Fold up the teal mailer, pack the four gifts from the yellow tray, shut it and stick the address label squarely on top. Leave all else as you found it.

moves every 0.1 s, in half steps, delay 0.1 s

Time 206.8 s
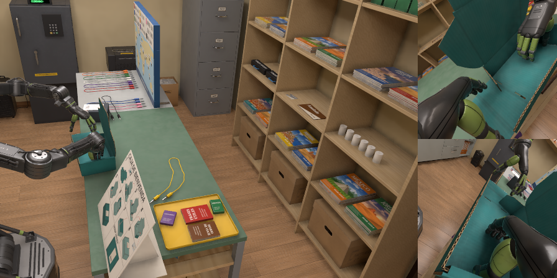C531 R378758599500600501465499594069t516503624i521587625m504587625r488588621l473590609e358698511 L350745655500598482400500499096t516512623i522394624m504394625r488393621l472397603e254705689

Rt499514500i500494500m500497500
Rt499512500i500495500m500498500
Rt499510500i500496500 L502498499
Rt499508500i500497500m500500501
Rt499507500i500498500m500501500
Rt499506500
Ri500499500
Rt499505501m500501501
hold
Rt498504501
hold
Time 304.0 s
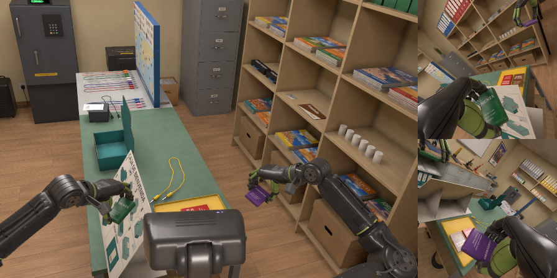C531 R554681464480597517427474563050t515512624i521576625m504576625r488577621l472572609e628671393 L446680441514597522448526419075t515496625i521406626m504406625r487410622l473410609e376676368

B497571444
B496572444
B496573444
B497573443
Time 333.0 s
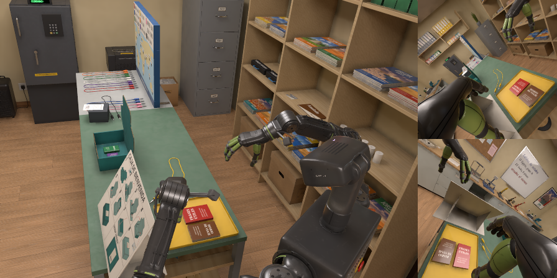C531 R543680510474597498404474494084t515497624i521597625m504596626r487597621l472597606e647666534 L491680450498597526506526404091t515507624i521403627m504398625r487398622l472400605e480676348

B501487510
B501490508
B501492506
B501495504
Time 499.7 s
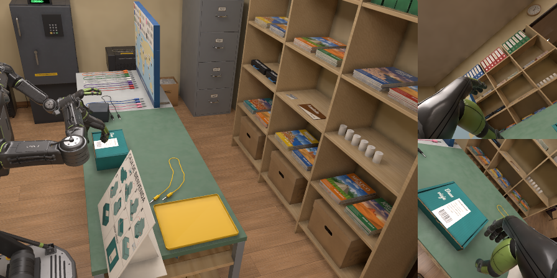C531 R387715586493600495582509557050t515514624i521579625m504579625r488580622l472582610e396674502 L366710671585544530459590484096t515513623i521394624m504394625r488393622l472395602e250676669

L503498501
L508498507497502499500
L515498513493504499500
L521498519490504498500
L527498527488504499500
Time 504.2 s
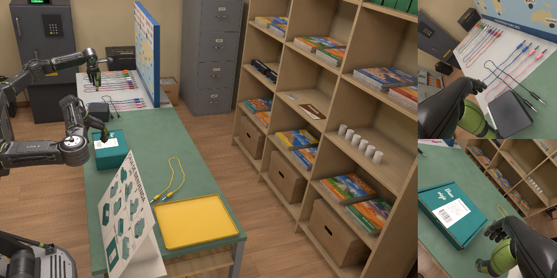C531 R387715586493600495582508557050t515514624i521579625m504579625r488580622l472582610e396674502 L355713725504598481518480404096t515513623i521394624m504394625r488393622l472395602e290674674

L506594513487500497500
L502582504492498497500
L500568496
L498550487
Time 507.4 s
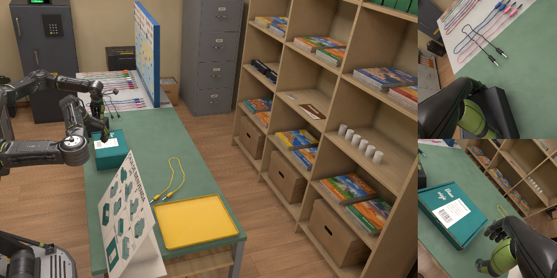C531 R387715586493600495582509557050t515514624i521579625m504579625r488580622l472582610e396674501 L368743683508596472528471408096t515513623i521403627m504397626r487395622l472396603e294685673

Li500503501r499504501
R503492492t500504500i500495500m500495500r500495500l500496500 L503496487i500503500m500500499l498501500
R521468474499504503500 L501484497m500499500r500504501
R540440455498508505500t500504500i500495500m500495500r500495500 L496470506i500502500m500499500r500503501l498500500
R549424446498510505500t500504500i500497500m500497500r500496500l500496500 L490444512501500497500i500503501m500498500l498500500
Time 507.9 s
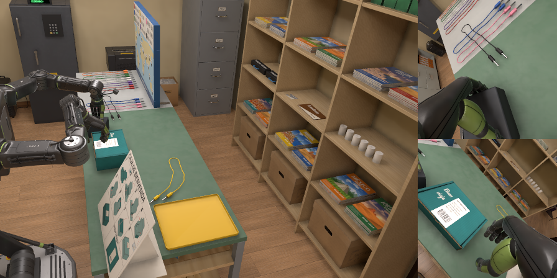C531 R389713584493600494583509556044t515517624i521576625m504576625r488576622l472579610e396673499 L368742684508595471528470409096t515513623i521403626m504397625r487396622l472397603e294685673

R551426445496510506500i500498500m500499500 L483428515504506498500i500499500m500498500r500501500l499497498
R553432445496508506500t500513498i500493499m500497500 L475438521506514499500i500492498r500497499l500496498
R556438443496508506500t500504500i500497500m500499500 L469458522511518499500i500490498m500498500r500496499l501496498
R561448438496508506500t500499500i500501500e493478459 L465476520513520498500i500492498
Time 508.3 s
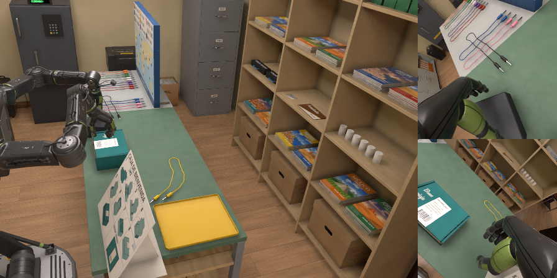C531 R400698572488599493586514550035t515523624i521572625m504573625r488573622l472575609e396667490 L365730687508596473523472407096t515513623i521403626m504395626r487397623l471399604e290681674

R564456435496508506500e492482457 L468486516512522496500r500498499
R562466436496506506500e493490463 L467492514510522497500
R558474437496506506500e495494471 L467494514511522499500
R560482437496506506500e495498471 L465498515513522498500
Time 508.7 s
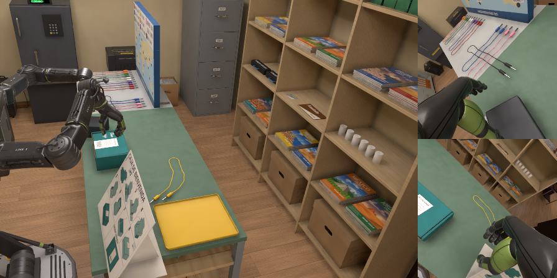C531 R414688560482598491587520544035t515522624i521572625m504572625r488572622l472575610e394663481 L358727692506598481507480402096t515513623i521395625m504394626r487394621l472396602e280680675

R564484435498504505500 L462500519514524497500
R566488431498504505500 L460502518514526497500
R567490429496506506500 L458504519514528497500
R566494431496506506500 L454504521514530497500
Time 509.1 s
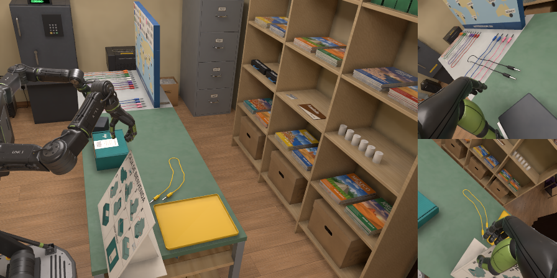C531 R427685546477597490588525541035t515522624i521572625m504572625r488572622l472575610e393663475 L350728696504599490489490401096t515513623i521395625m504393626r487393621l472396602e268680674

R562496436496504506500 L453504521514530497500
R555496439498504505500 L453506521516530496500
R551496441497504504500 L454506521516530496500
R551500437496502504500 L454506521516530496500
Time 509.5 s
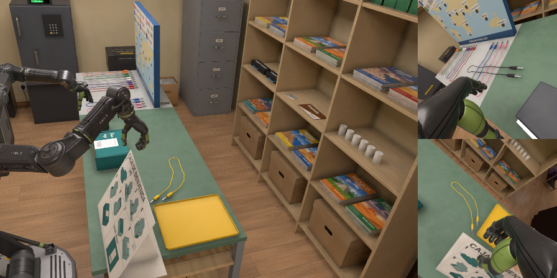C531 R441684533471595489588531537035t515522624i521572625m504572625r488572622l472575610e393663473 L340729702505600500467502406096t515513623i521395624m504393626r487393621l472396602e252678670

R550506430496502506500 L453504521516530496500
R541518421497502508500e498496492 L453506521516530496500e441494467
R528526417496502509500 L456504520513528496500e446494469
R513518445 L472500512510518497500e468496480
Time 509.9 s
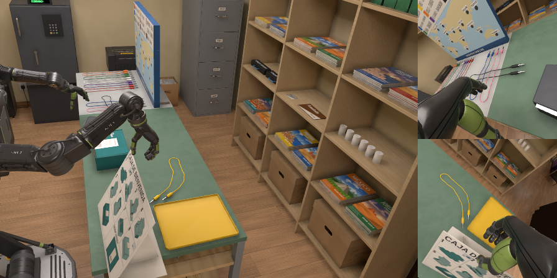C531 R451685520467593487587536535035t515522624i521572625m504572625r488572622l472575610e393662472 L332731707507599510449512415096t515513623i521395624m504393626r487393621l472396602e239676664

R503506479 L488498504
R499500498500500500500 L499498498500500500500
hold
R497500499 L499498498
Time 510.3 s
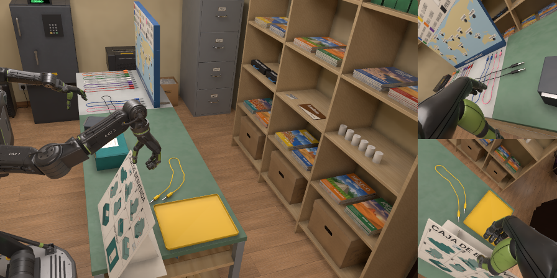C531 R453689511463592486586539534035t515522624i521572625m504572625r488572622l472575610e392663471 L327732709510598515440518422096t515513623i521395624m504393626r487393621l472396602e235675661

R491510496
R484524490
R481530489
R481530489
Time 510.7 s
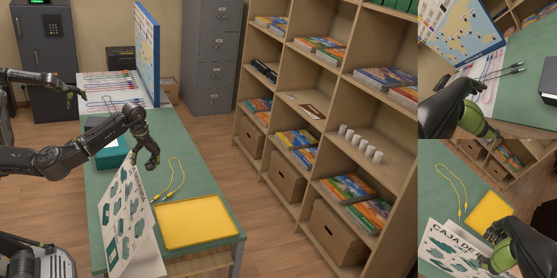C531 R452691511463592486586539534035t515522624i521572625m504572625r488572622l472575610e392665468 L327732709510598514440517422096t515513623i521395624m504393626r487393621l472396602e235675661

R482530491
R483528493
R488518495
hold
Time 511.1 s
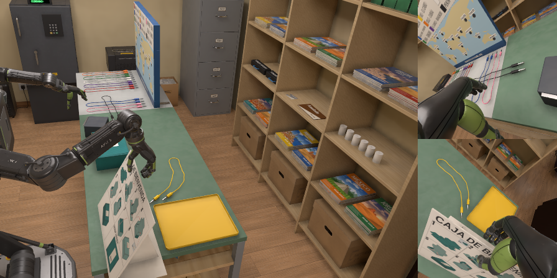C531 R448698509463592486586539534035t515522624i521572625m504572625r488572622l472575610e390670462 L327732709510598514440517422096t515513623i521395624m504393626r487393621l472396602e235675661

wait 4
R499498498
hold
hold
R497500499t500504500i500495500m500495500r500494500l500496500
hold
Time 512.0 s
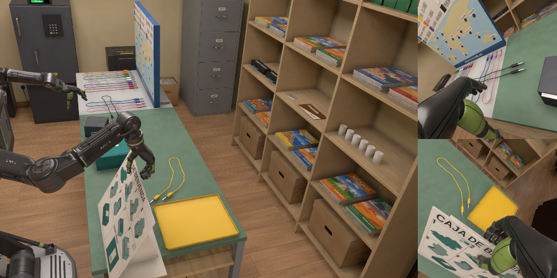C531 R448699509463592486586539534035t515522624i521572625m504572625r488572622l472575610e390670461 L327732709510598514440517422096t515513623i521395625m504393626r487393621l472396602e235675661

Ri500495500m500495500r500494500l500496500
Rt500503500i500495500m500495500r500494500l500495500
Rt500503500i500495500m500495500r500494500l500495500
Rt500503500i500495500m500495500r500494500l500495500
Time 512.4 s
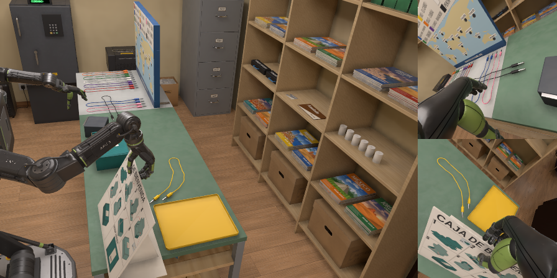C531 R448699509463592486586539534025t515526624i521567625m504566625r488565622l472570610e390670461 L327732709510598514440517422096t515513623i521395624m504393626r487393621l472396602e235675661

Rt499504500i500495500m500495500r500494500l500494500
Rt499504500i500495500m500495500r500494500l500494500
Rt500504500i500495500m500495500r500494500l500494500
Rt500504500i500495500m500495500r500494499l500494500
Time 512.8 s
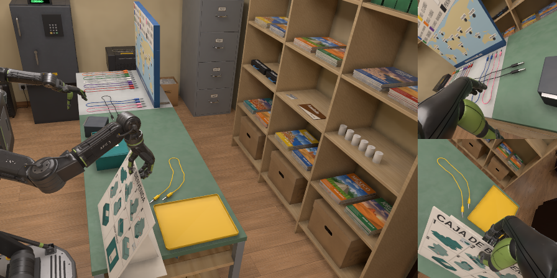C531 R448699509463592486586539534015t515530624i521560626m504560625r488557622l472563610e390670461 L327732709510598514440517422096t515513623i521395624m504393626r487393621l472396602e235675661

Rt500504500i500495500m500495500l500494500
Rt500504500i500494500m500495500r500497500l500494500
Rt500504500i500495500m500495500r499500500
Rt500504500m500497500r499500500
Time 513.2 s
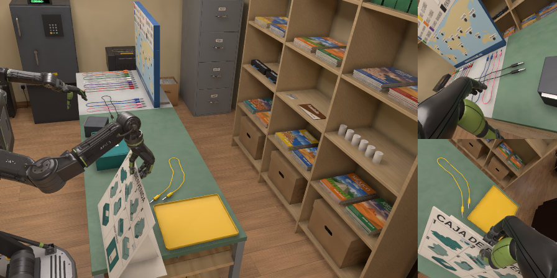C531 R448699509463592486586539534004t515535624i521554626m504553625r488553622l472555610e390670461 L327732709510598514440517422096t515513623i521395624m504393626r487393621l472396602e235675661

Rt500505500m500499499
Rt500504499i499497499m500498499r501499500l500496500
Rt501507497i499494497m500497498r501498499
Rt501511496i499492497m501496498l501498499
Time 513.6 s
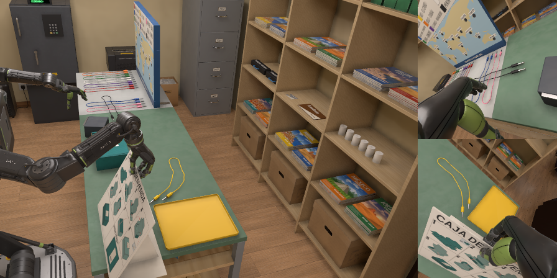C531 R448699509463592486586539534000t515537625i521552626m504552626r487552622l471552610e390670461 L327732709510598514440517422096t515513623i521395625m504393626r487393621l472396602e235675661

Ri500494498l502497499
Rt501512496i500494498
R495496507m500497499l501499499
R491498518l501498499
R489498528
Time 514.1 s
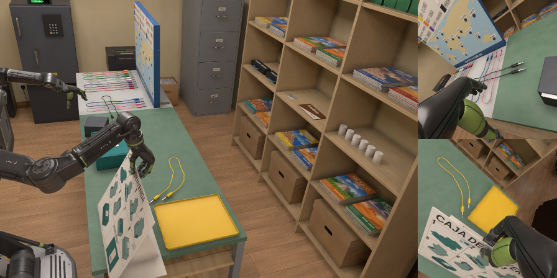C531 R447699510463592486585539534000t515537624i521550625m505551625r488551621l472551610e390670461 L327732709510598514440517422096t515513623i521395624m504393626r487393621l472396602e235675661

R487496531l501499500
R484496539
R481496547
R480496555e508492525
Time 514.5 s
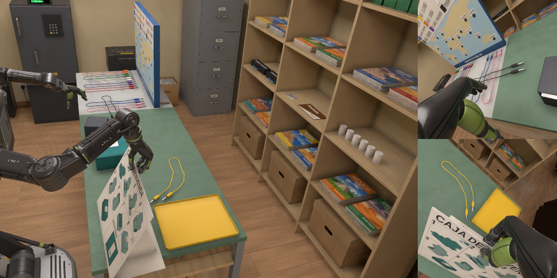C531 R445699517463592486585539534000t515537624i521550625m504551625r488552621l472552610e391670464 L327732709510598514440517422096t515513623i521395624m504393626r487393621l472396602e235675661

R479496553
R479496553
R479500553500502500500
R479498553
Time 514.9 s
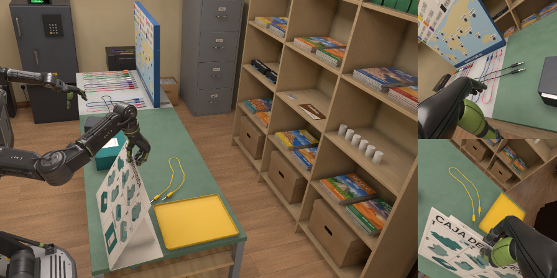C531 R441699527463592486585539534000t515537624i521550625m504551625r488552621l472552610e393669470 L327732709510598514440517422096t515513623i521395624m504393626r487393621l472396602e235675661

R478498551
R479496553
R480496550
R483496542
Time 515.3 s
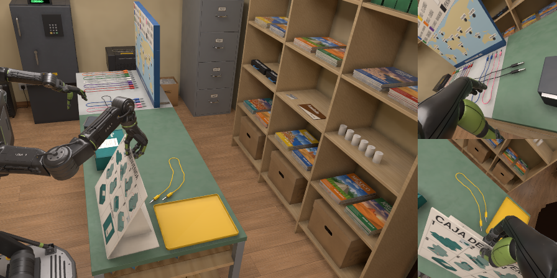C531 R437699539463592486586540533000t515537624i521550625m504551625r488552621l472552610e395669477 L327732709510598514440517422096t515513623i521395624m504393626r487393621l472396602e235675661

R487498531
R490498525e501490520
R490498521
R492496511
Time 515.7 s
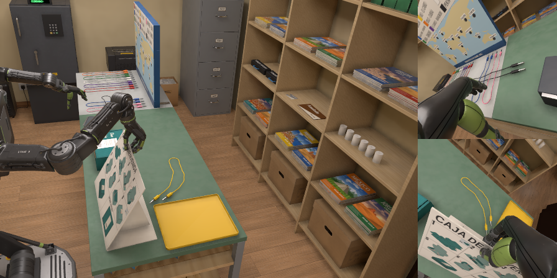C531 R434699548463592486586540533000t515537624i521550625m504551625r488552621l472552610e396668483 L327732709510598514440517422096t515513623i521395624m504393626r487393621l472396602e235675661

hold
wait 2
Rt501506498i499497499m500499499l500499500
Rt499500500i500499500m500499500r500500501l500501500
Rt500498500i500502500m500502500r500502500l500502500
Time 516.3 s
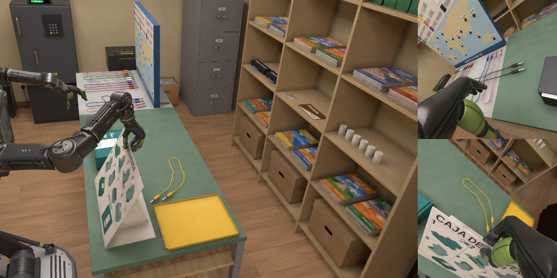C531 R433699551463592486586539533000t515537624i521551626m504551625r488552621l472552610e396668484 L327732709510598514440517422096t515513623i521395624m504393626r487393621l472396602e235675661

Rt500496500i501507501m500504500r500504500l500506501
Rt500490500i500512500m500513500r500510500l500511500
Rt500478500i501528498m500523500r500521501l501523499
Rt500475500i500531497m500527500r500525500l500524500
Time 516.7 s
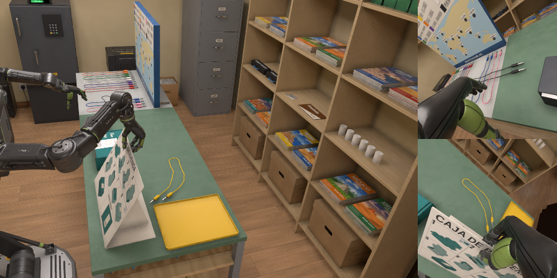C531 R433699551463592486586539533014t515530624i521558627m504560626r488559622l472560610e396668484 L327732709510598514440517422096t515513623i521395624m504393626r487393621l472396602e235675661

Rt500483500i499521499m500519500l500516500
Rt500493500i499510501m500511500r500511499l501510499
R499498498i500502501r500506500l500507499
Rr500504500l500506499
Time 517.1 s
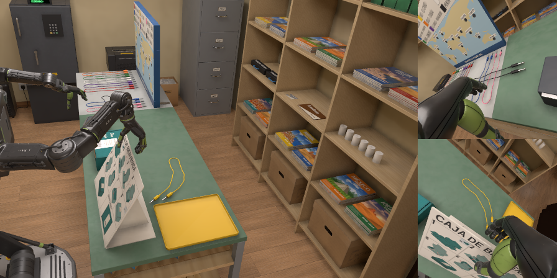C531 R433699551463592486586539533059t515509625i521584625m504583626r488581622l473581610e396667484 L327732709510598514440517422096t515513623i521395624m504393626r487393621l472396602e235675661

hold
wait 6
R501494497
R506484499
R513472503
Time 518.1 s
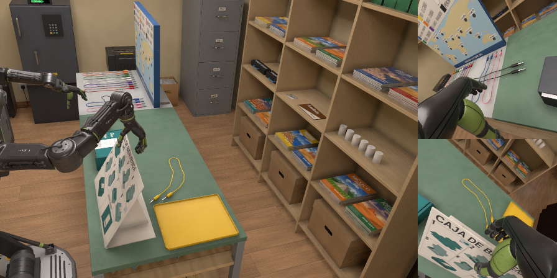C531 R433699551463592486586539533060t515509625i521585626m504584626r488585622l473587609e396667484 L327732709510598514440517422096t515513623i521395624m504393626r487393621l472396602e235675661

R519460506
R515454504503496496500
R502454499507490492500
R486462494510486488500
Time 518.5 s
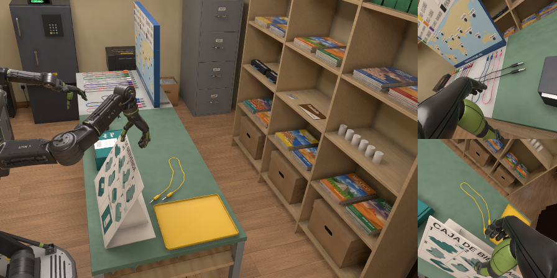C531 R437691552464592486586539534060t515509625i521585626m504584626r488585622l473587609e395663489 L327732709510598514440517422096t515513623i521395624m504393626r487393621l472396602e235675661

R476474487510484488500
R470484486512482487500
R464488487513478487500
R457490486515476486500
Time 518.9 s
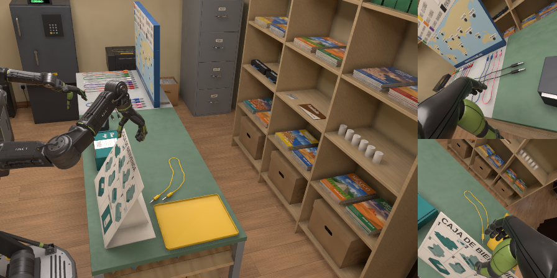C531 R433686551474596490584528547060t515509625i521585626m504584626r488585622l473587609e395663481 L327732709510598514440517422096t515513623i521395624m504393626r487393621l472396602e235675661

R451490482517474485500
R449490478516472483500
R449490478518472482500e479520432
R447490479518472482500e477518436
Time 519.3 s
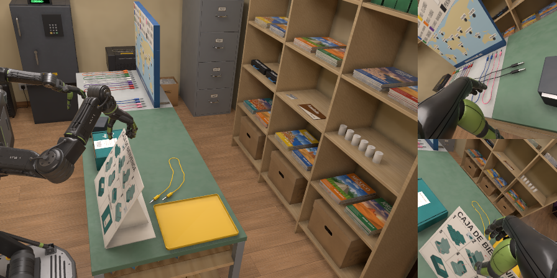C531 R424684548487599497575511565060t515509625i521585626m504584626r488585622l473587609e392668468 L327732709510598514440517422096t515513623i521395624m504393626r487393621l472396602e235675661

R447492479518470482500e474518439
R449492478518470482500e471520441
R449490478518472482500e471524445
R449492478518472482500e466522445
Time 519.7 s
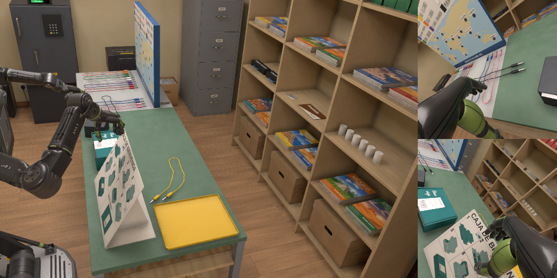C531 R413682545501600510559492580060t515509625i521585626m504584626r488585622l473587609e386672454 L327732709510598514440517422096t515513623i521395624m504393626r487393621l472396602e235675661

R449492478518472482500
R460496482514478488500
R479494490506488495500
R496498497
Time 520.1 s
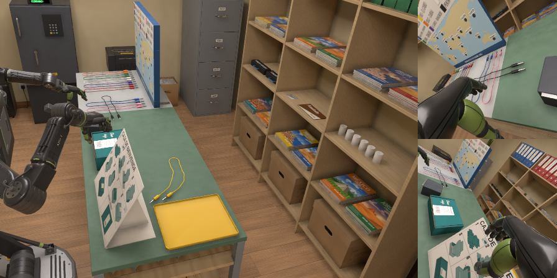C531 R403681541511597523541475588060t515509625i521585626m504584626r488585622l473587609e379676443 L327732709510598514440517422096t515513623i521395624m504393626r487393621l472396602e235676661

hold
hold
hold
Li500499500
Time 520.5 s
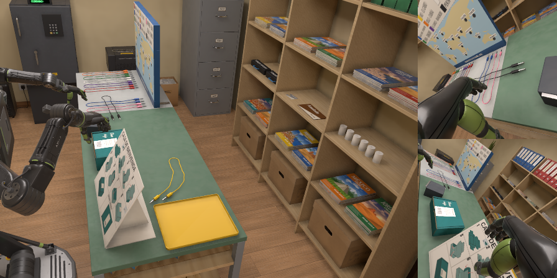C531 R403681541510597523539474588060t515509625i521585626m504584626r488585622l473587609e379676442 L327732709510598514440517422096t515513623i521395624m504393626r487393621l472396602e235676661

Lt517489503i501493497m500497499r500499500
Lt546463498i503480490m500485497r500492498l499498499
Lt559433480i504472483m501473492r498484493l496494496
Lt539413460i505470477m501463482r496469482l492487490
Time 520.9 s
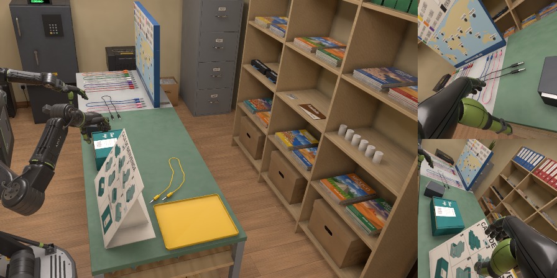C531 R403681541510597523540475588060t515509625i521585626m504584626r488585622l473587609e379676442 L327732709510598514440517422094t547492625i523382619m504384624r487389620l471395602e235676661

Lt499418454i503480481r496476485l490486487
Li502490489m500485489r498484488l492487487
Lt480475485m500493493r499492492l496495494
Lt490495499i501501501m500504504r500497496
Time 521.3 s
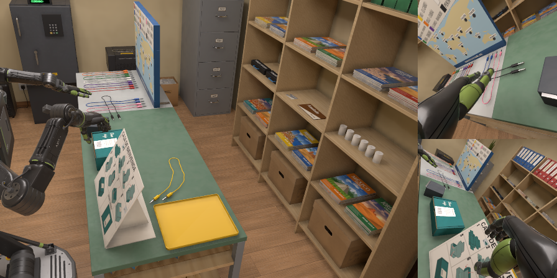C531 R403681541510597523540475588060t515509625i521585626m504584626r488585622l473587609e379676442 L327732709510598514440517422031t563401577i526359601m504352607r483361603l462381590e235676661

Lt494506509i502509508m500546521r501525515l500507505
Lt490514515i503517514m501596503r505580514l506543515
Lt482519515i503520514m501599456r507601474l514575494
Lt480515509i501516509m500560438r506573445l516571459
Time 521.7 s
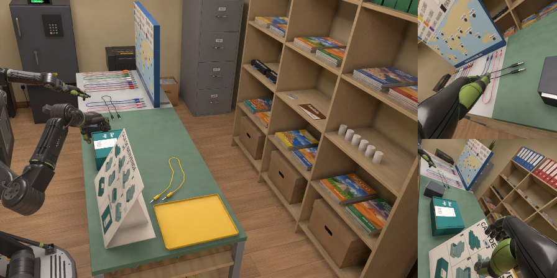C531 R403681541510597523540475588060t515509625i521585626m504584626r488585622l473587609e379676442 L327732709510598514440517422000t551408588i528375614m506424622r486413620l464408606e235676661

Lt486510504r503526445l518534449
Lt493503499i500502500l507506471
Lt499503502i500500499m500500496l499500491
Lt500503502i500501500l500500498
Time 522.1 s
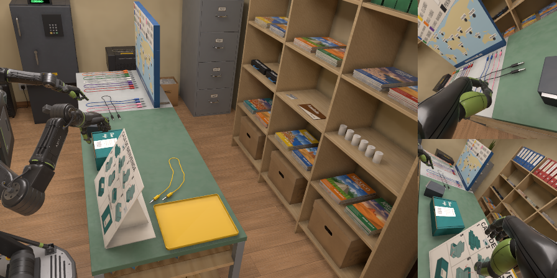C531 R403681541510597523540475588060t515509625i521585626m504584626r488585622l473587609e379676442 L327732709510598514440517422000t533419593i528390623m505460565r490462559l479463558e235676661

Lt500502501i500499499 B500500495
Lt499501500i501497498l500500498 B500501485
Li501496497l500500498 B501502474
Li501496497 B501503464
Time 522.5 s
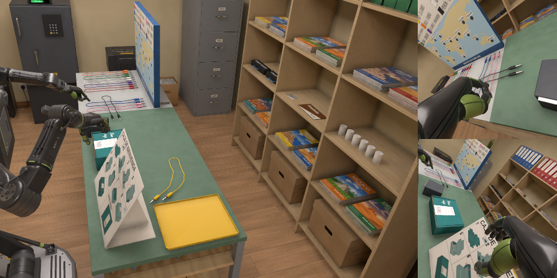C531 R403681538511597523542475587060t515509625i521585626m504584626r488585622l473587609e377676441 L332732708511598514438518423000t533422595i528394624m505460564r490462558l478463556e237676662

Li500496497l500499499 B502504454
Li500496497 B502504445
B502505438
Li501496497 B502505432
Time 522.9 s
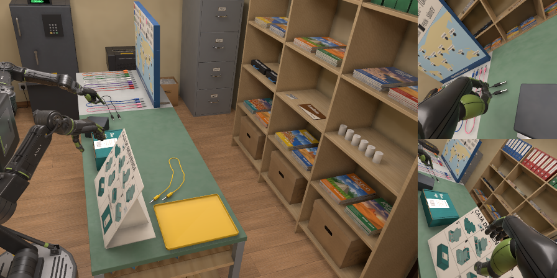C531 R402681526514597521552475581060t515509625i521585626m504584626r488585622l473587609e363676432 L352732703512598513429518432000t533422595i528394624m505460564r490462558l478463554e254676670

B502506426
B502506423
B503506421
B503506420
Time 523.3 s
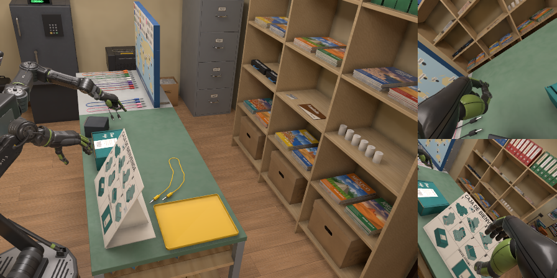C531 R395681501519597517571474566060t515509625i521585626m504584626r488585622l473587609e338676421 L391732686515598509415517451000t533422595i528394624m505460564r490462558l478462554e283676677

B503506421
B502506424
B502505427
B502505432
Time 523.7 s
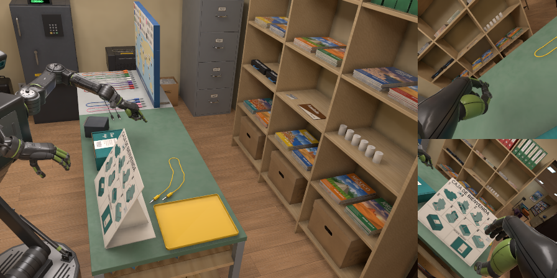C531 R383681480522597513584475547060t515509625i521585626m504584626r488585622l473587609e308676415 L422732660516598506405517472000t533422595i528394624m505460564r490462558l478462554e316676677

B502505438
B502504446
B502503455
B501503465
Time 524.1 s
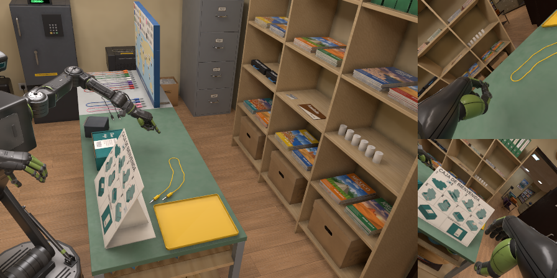C531 R371681467524597508591474532060t515509625i521585626m504584626r488585622l473587609e285676416 L441732637517598503402517490000t533422595i528394624m505460564r490462558l478462554e341676672

B500502475
B500501486
hold
hold
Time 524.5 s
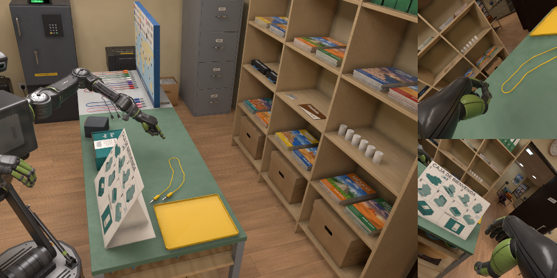C531 R366681462525597507593474526060t515509625i521585626m504584626r488585622l473587609e275676418 L447732627517598501402517496000t533422595i528394624m505460564r490462558l478462554e351676668

hold
hold
L517528489
L537560479
L546574475
